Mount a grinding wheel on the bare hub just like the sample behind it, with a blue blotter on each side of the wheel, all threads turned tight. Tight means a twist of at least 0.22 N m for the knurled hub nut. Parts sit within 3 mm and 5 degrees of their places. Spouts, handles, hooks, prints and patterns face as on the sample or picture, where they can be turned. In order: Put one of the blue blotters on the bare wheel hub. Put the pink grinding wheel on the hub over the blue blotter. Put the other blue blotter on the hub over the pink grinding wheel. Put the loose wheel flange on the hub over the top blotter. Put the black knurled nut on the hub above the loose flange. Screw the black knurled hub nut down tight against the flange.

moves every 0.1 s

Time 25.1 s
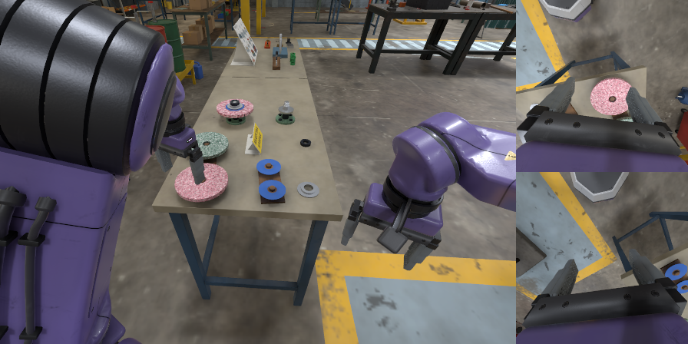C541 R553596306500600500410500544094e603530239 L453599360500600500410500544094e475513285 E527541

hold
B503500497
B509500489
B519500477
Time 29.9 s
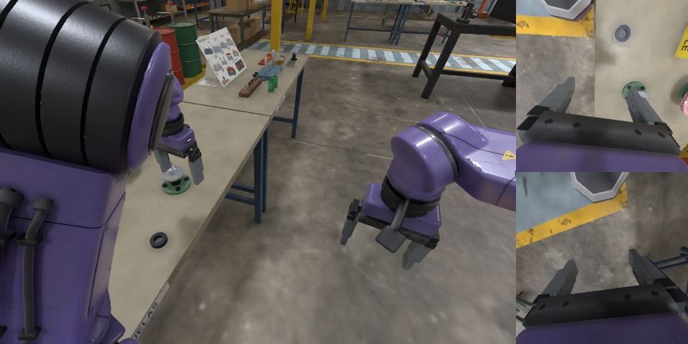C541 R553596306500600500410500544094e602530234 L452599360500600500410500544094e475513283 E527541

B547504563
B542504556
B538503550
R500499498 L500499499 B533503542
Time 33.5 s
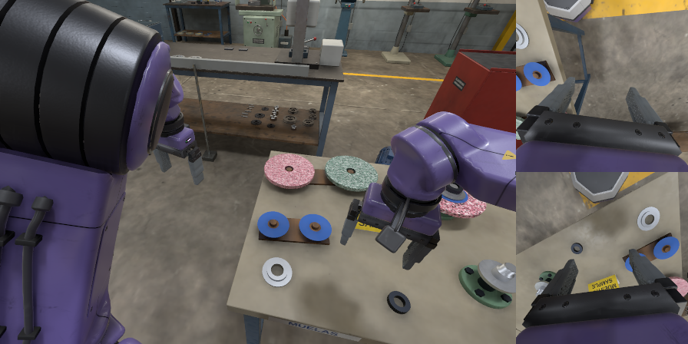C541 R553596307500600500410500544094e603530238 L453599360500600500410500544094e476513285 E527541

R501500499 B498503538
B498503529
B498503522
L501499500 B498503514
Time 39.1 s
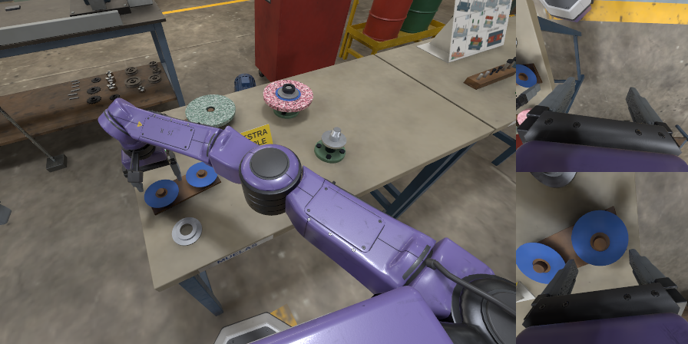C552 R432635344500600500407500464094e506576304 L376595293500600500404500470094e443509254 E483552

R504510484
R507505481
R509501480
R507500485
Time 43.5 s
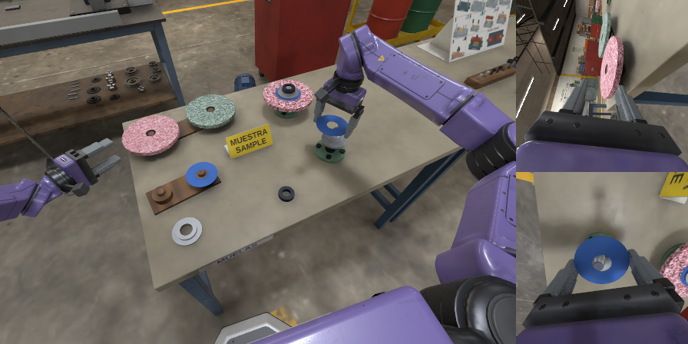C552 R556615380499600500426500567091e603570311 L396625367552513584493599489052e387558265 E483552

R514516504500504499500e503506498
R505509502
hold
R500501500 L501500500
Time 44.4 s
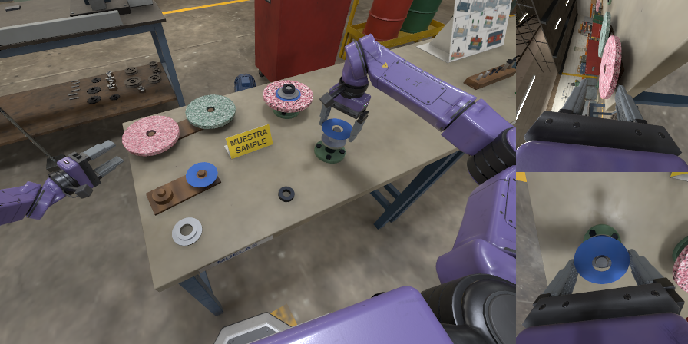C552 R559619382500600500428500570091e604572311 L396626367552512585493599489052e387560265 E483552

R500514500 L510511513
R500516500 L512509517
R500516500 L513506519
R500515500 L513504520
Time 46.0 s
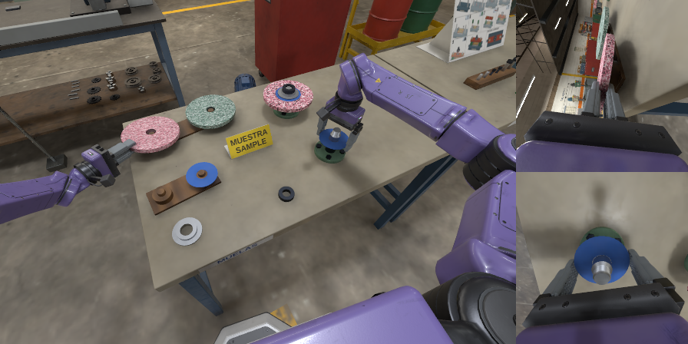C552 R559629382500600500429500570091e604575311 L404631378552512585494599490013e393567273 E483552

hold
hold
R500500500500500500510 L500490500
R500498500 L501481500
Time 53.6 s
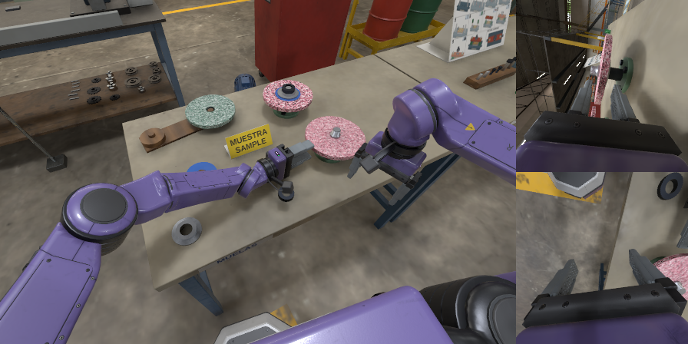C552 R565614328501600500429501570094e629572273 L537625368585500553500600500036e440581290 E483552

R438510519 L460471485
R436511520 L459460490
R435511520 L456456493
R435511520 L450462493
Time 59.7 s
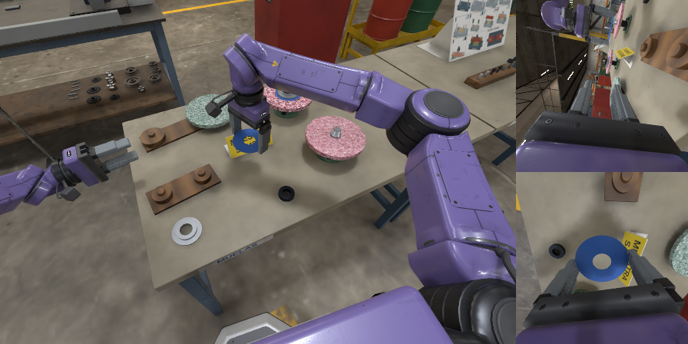C552 R498612364500600500429499570091e572564325 L421608352585500552500600500036e381559256 E483552

R568501519e547502487
R568501519e544501485
R568500518
R568500518
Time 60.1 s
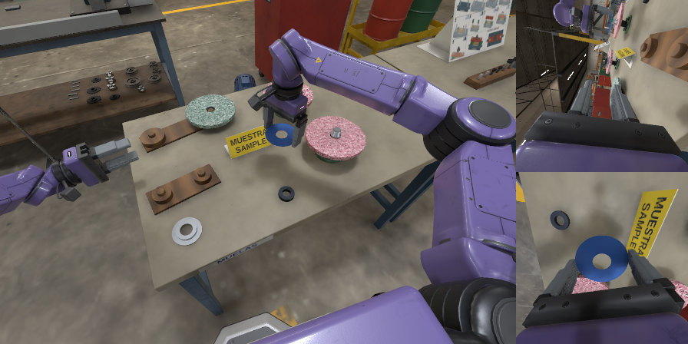C552 R520612370500600500428500570091e587565321 L421608352585500552500600500036e381559256 E483552

R568500518
R567500519500501500500
R567500519
R566501518
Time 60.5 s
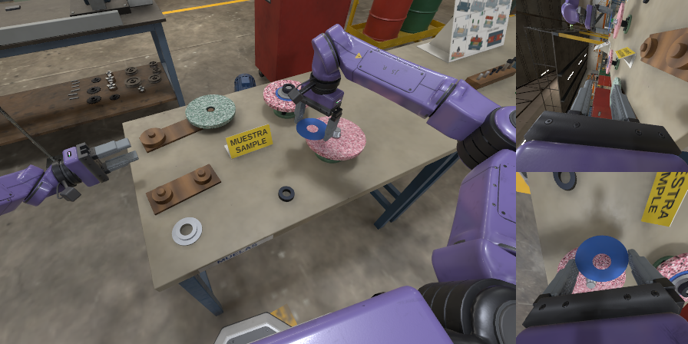C552 R542612376499600500429500570091e598565315 L421608352585500552500600500036e381559256 E483552

R562504517
R546511512
R528517508
R512516503e504509498
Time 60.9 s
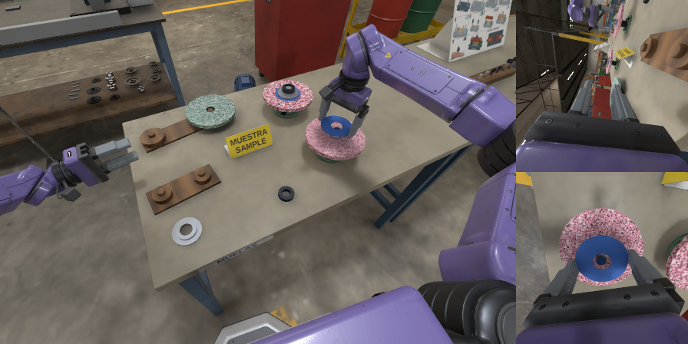C552 R558615381499600500429500570091e604566311 L421608352585500552500600500036e380559256 E483552

hold
hold
hold
hold
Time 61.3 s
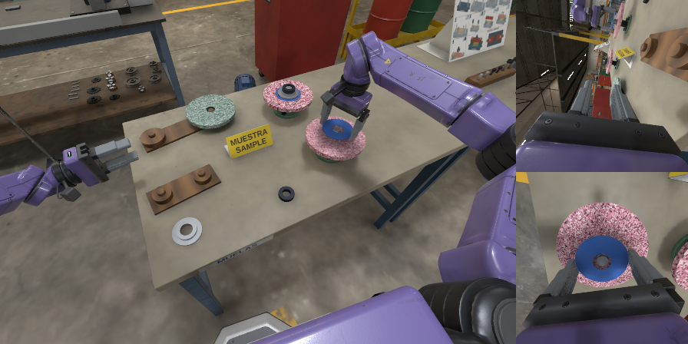C552 R560618381500600500429500570091e605568310 L421608352585500552500600500036e381559256 E483552

R500503501
R500507501
R500511501
R500512500
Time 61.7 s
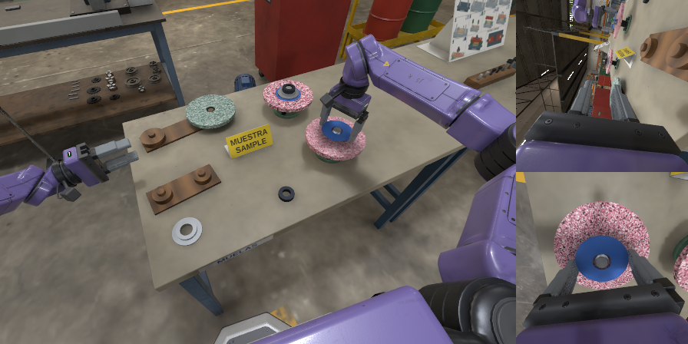C552 R560620382500600500429500571091e604568311 L421608352585500552500600500036e381559256 E483552

R500512500
R500511500
R500508500
hold
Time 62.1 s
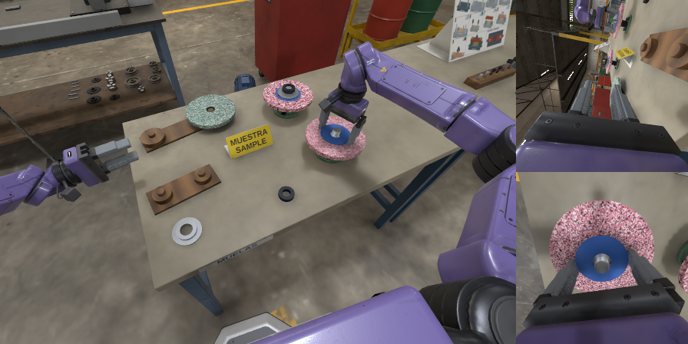C552 R559623382500600500429500570091e605569311 L421608352585500552500600500036e381559256 E483552

hold
hold
R500501500500500500510
hold
R500495500
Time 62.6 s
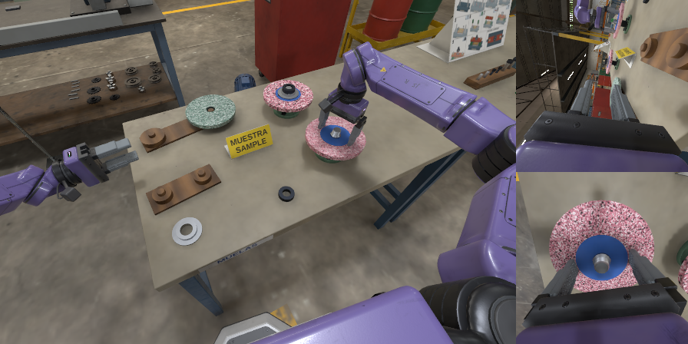C552 R559623382500600500429500570094e604569311 L421608352585500552500600500036e381559256 E483552

R500486499
R495476496
R486470490
R472476481
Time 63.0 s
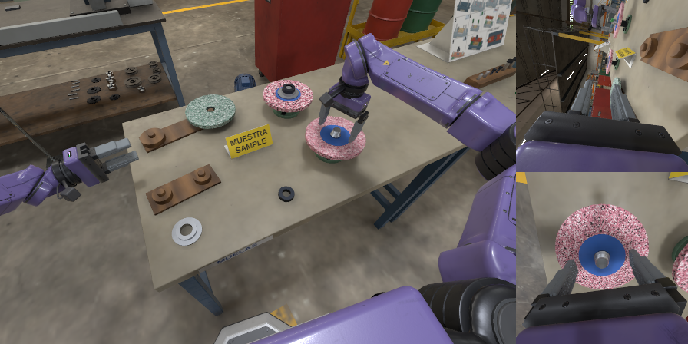C552 R558617380500600500429500570094e604567310 L421608352585500552500600500036e380559256 E483552

R458489473
R449502466
R444509463e492507507
R443512462
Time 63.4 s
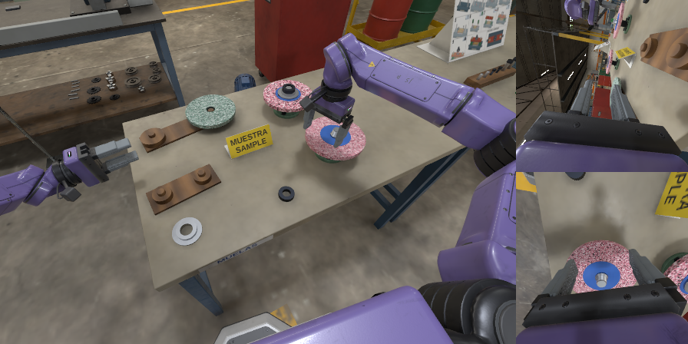C552 R543616371500600500429500570094e603566312 L421608352585500552500600500036e381559256 E483552

R443512462
R443512461
R443511461
R442511461
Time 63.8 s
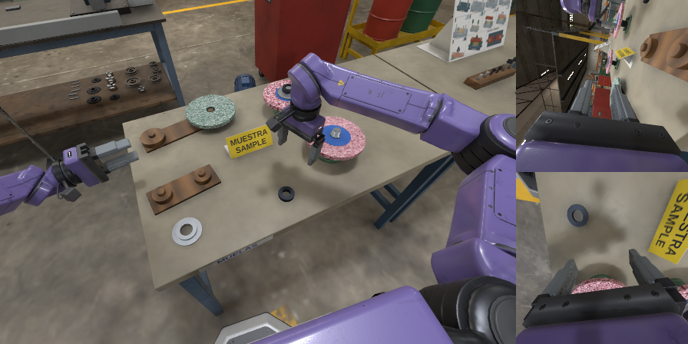C552 R525620358500600500429500571094e597569316 L421608352585500552500600500036e381559256 E483552

R442509461e470507517
R442508462500500501476e467508517
R443507461e462509517
R443506462e459508516
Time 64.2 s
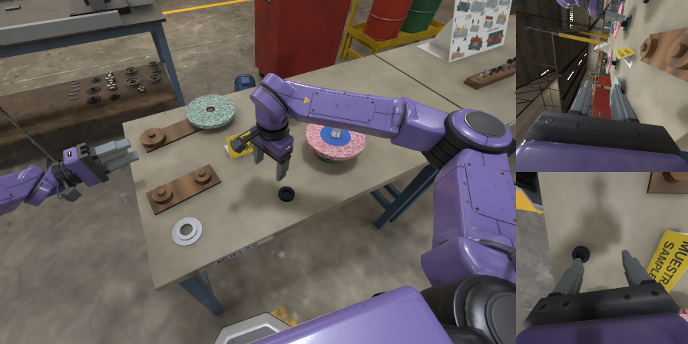C552 R506622346500600500429500571070e586571321 L421608352585500552500600500036e381559256 E483552

R442505461e454506515
R442504461e451506514
R442502461e448505510
R442502461e446504508
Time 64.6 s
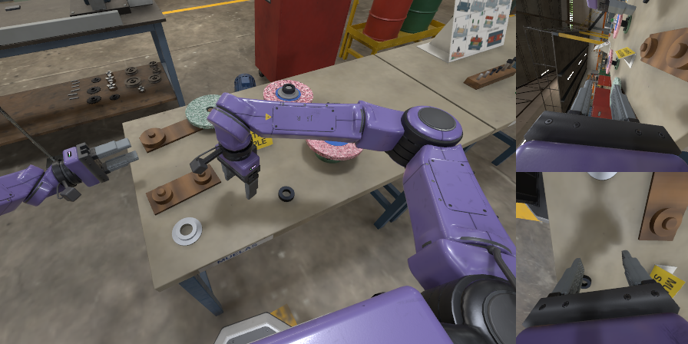C552 R487624333500600500429500571070e571573326 L421608352585500552500600500036e381559256 E483552

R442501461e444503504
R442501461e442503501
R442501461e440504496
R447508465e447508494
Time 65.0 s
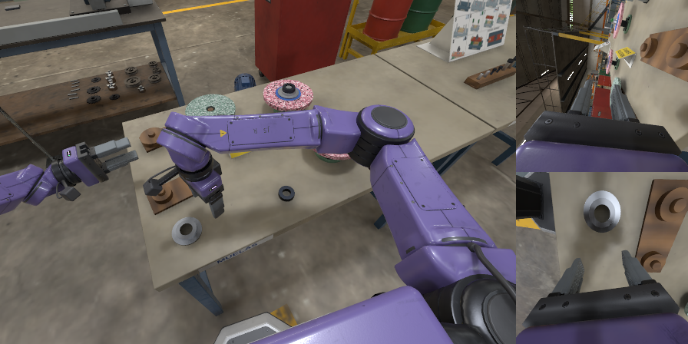C552 R468624320500600500429500571070e552573327 L421608352585500552500600500036e381559256 E483552

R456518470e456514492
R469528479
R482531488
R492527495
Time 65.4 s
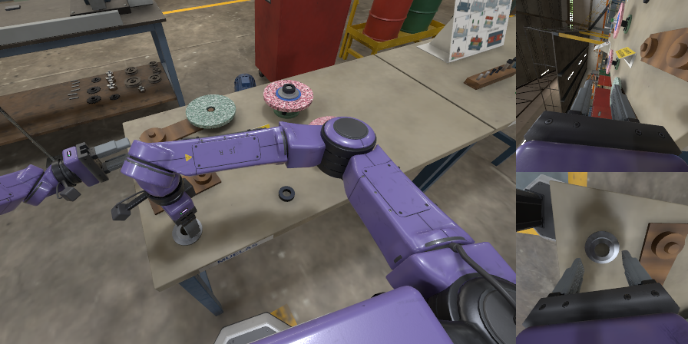C552 R456631312500600500429500571070e539578324 L421608352585500552500600500036e381559256 E483552

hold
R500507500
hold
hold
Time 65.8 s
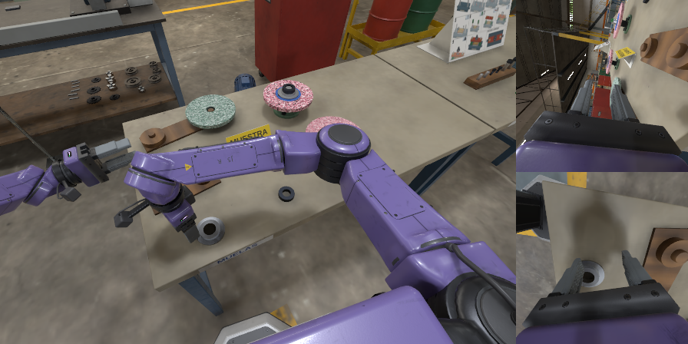C552 R455636311500600500429500571070e539580324 L421608352585500552500600500036e381559256 E483552

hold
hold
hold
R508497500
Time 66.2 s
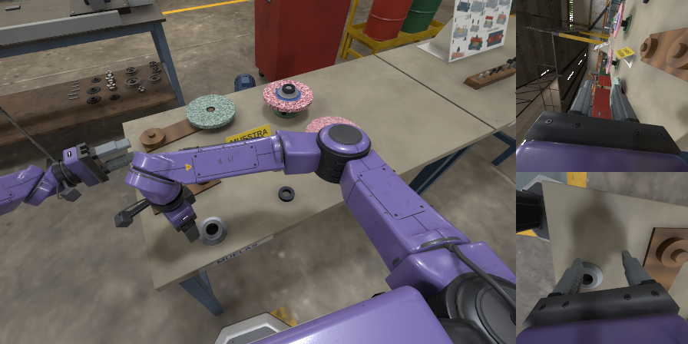C552 R456636311500600500429500571070e539580324 L421608352585500552500600500036e381559256 E483552

R517495500
R532495501
R542497501
R541502501
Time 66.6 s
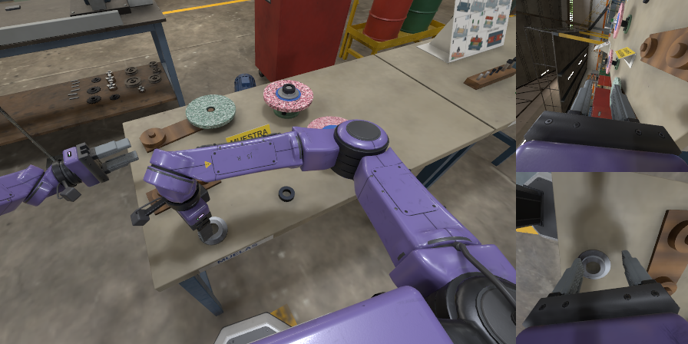C552 R465634312499600500429499571070e547580326 L421608352585500552500600500036e381559256 E483552

R532505500
R519505500499500499500
hold
R503501500
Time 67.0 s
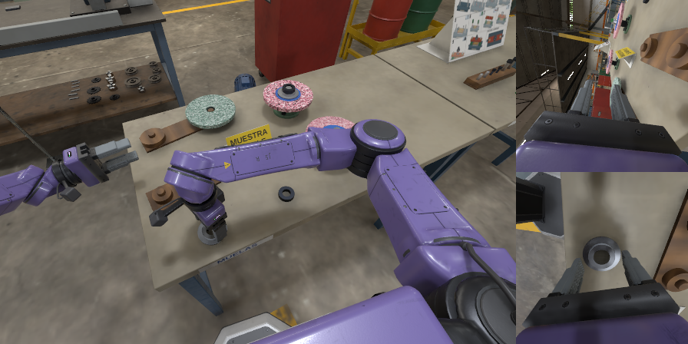C552 R472636312500600500429500571070e555580326 L421608352585500552500600500036e381559256 E483552

hold
hold
R500505500
R500510500
R500514499
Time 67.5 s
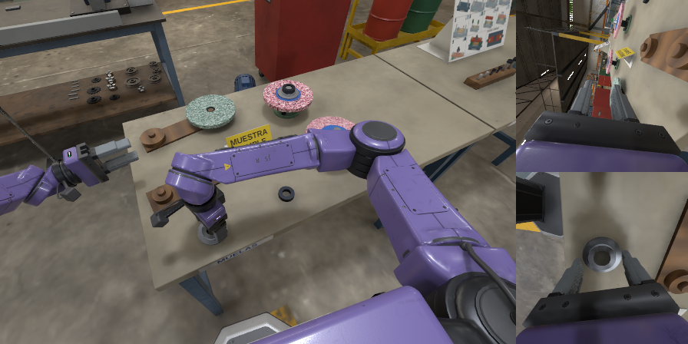C552 R472637312500600500429500571070e555581326 L421608352585500552500600500036e381559256 E483552

R500514499
R500510500
hold
hold
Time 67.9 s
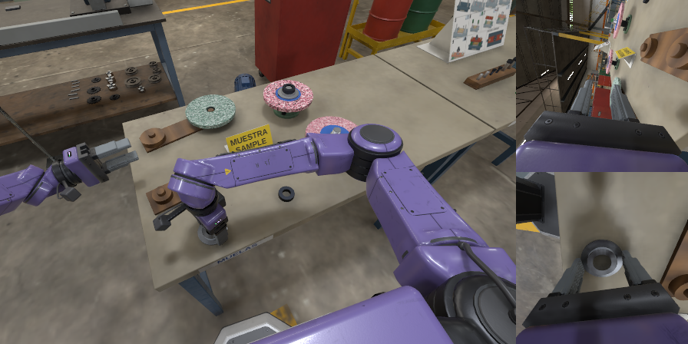C552 R472641312500600500429500571070e555583326 L421608352585500552500600500036e381559256 E483552

hold
R500500500501500500460
R500500500501500500460
R500500499500500500460
R500500499500500500490
R500500499500500500490
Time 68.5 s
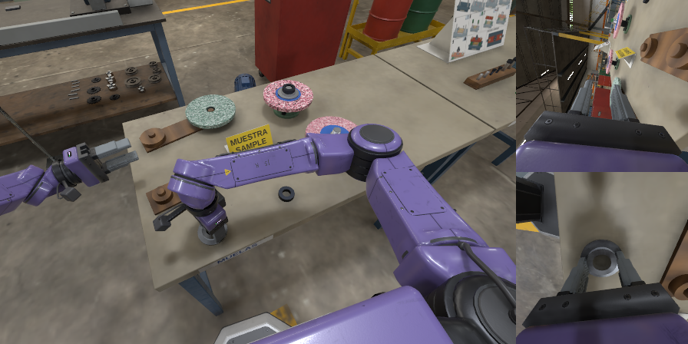C552 R472641312500600500429500571052e555583326 L421608352585500552500600500036e381559256 E483552

R500500500500500500490
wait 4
R503489502e504496501
R507477505e506491501
R512460510
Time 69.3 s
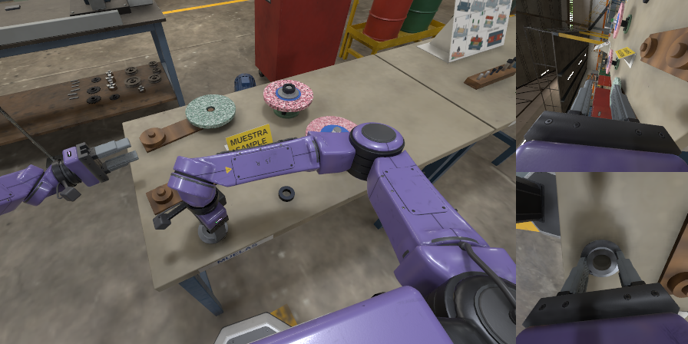C552 R473638312500600500429500571052e556581326 L421608352585500552500600500036e381559256 E483552

R517449513
R523444517
R529445522
R536452528
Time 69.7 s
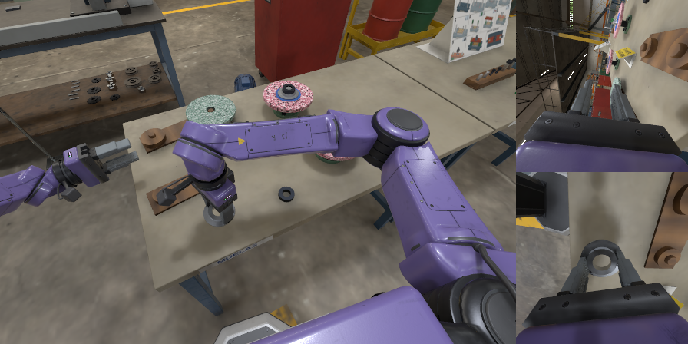C552 R479622318500600500429500571052e563573327 L421609352585500552500600501036e381559256 E483552

R543460534
R550472539e548484490
R555483542500501499500e550491487
R557492544e549497485
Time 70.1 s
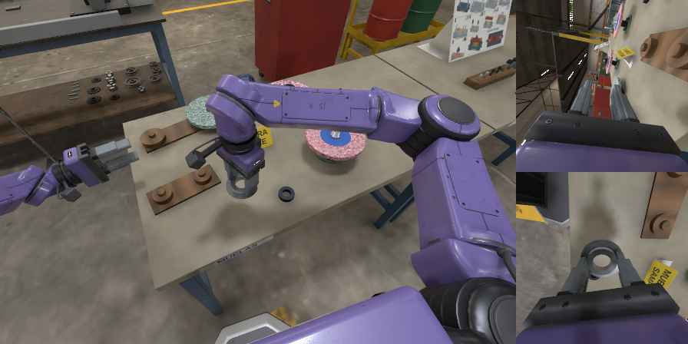C552 R494611329500600500429500571052e577566324 L421608352585500552500600500036e381559256 E483552

R558497545
R559499546
R559501546
R559501546500501500500
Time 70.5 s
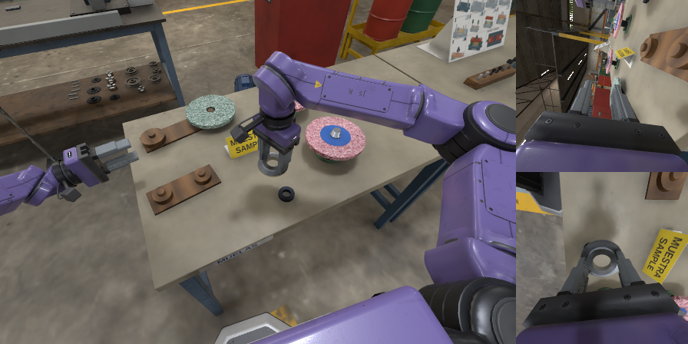C552 R512610344500600500430500571052e592565319 L421608352585500552500600500036e381559256 E483552

R559503546
R559503546
R558503545
R558503545e517504488
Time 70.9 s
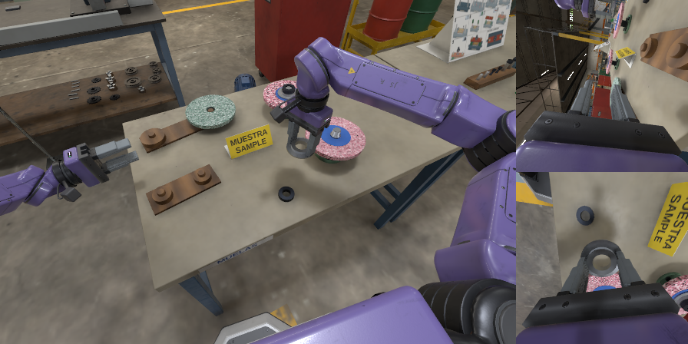C552 R531611359500600499430500572052e601565313 L421608352585500552500600500036e381559256 E483552

R558503545
R557503545
R555504543
R547503536501501499500
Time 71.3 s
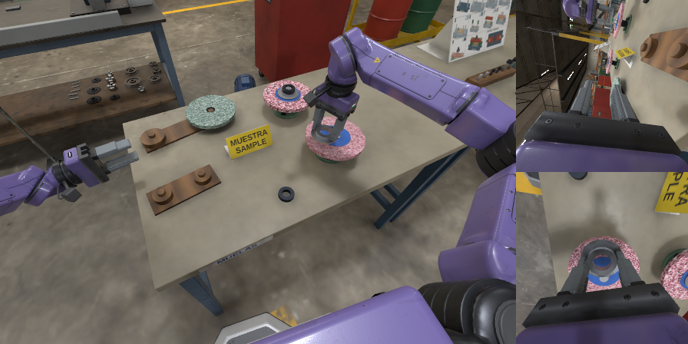C552 R550613374500600499430500572052e604566311 L421609352585500552500600500036e381559256 E483552

R536502528
R522500517
hold
hold
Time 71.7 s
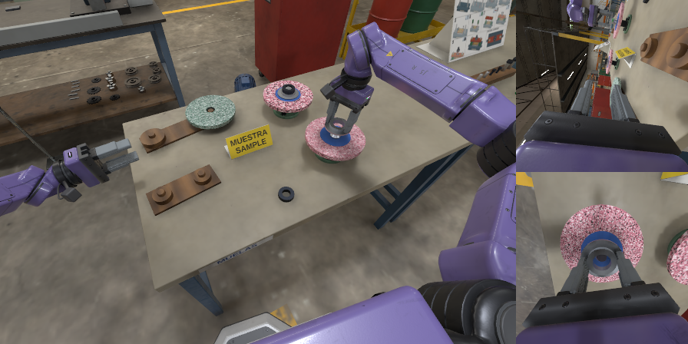C552 R559613381500600500431500572052e604566311 L421609352585500552500600500036e381559256 E483552

hold
hold
R500504499
R500509499
R501513499
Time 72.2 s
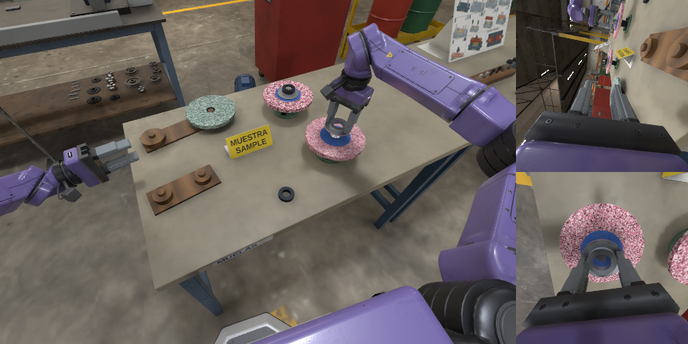C552 R559615381500600500431500572052e604566311 L421609352585500552500600500036e381559256 E483552

R500513500
R500513500
R500513500
R500513499
